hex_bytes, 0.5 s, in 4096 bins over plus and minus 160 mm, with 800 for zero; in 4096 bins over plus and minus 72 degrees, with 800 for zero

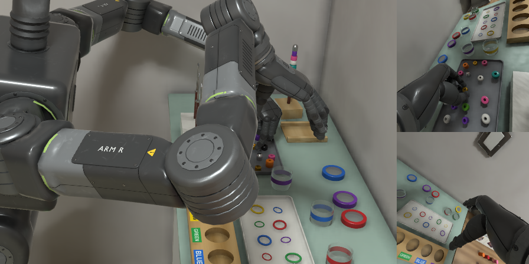R 165 529 987, 0 100 0, 100 0 7, 96, tips 15 -12 123, 21 106 124, 4 106 125, -13 107 122, -28 104 102. L 171 800 1402, -12 99 -12, -70 0 72, 4, tips 15 -33 124, 16 -59 126, 6 -44 72, -10 -41 63, -22 -39 58. Base. Camera 1584, 2 48 88, 100 -4 0

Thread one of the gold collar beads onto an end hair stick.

800800800800800800000800800800800800800800800800800800800800800800935A4442C800800800FE6800800800800800800800800800800800800800800800800800800
